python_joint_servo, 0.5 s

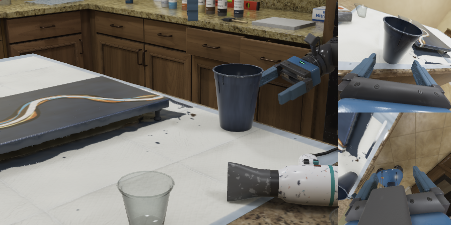R joints 0 49 65 0 -114 0, 682 -216 230, 0 0 -100, 0 -100 0, 94. L joints -48 -2 89 -71 -75 -85, 497 60 82, 84 43 -33, 48 -87 12, 94. Torso joints 821. Camera 725 1288 450, 2 -94 -33, -100 -2 -1
right.servo_j([0.000, 0.850, 1.137, 0.000, -1.987, -0.001])
right.gripper.move(0.094)
left.servo_j([-0.831, -0.037, 1.562, -1.239, -1.300, -1.492])
left.gripper.move(0.094)
torso.move(0.821)

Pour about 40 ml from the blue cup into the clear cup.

right.servo_j([0.000, 0.850, 1.138, 0.000, -1.988, -0.001])
left.servo_j([-0.823, -0.008, 1.442, -1.259, -1.284, -1.521])
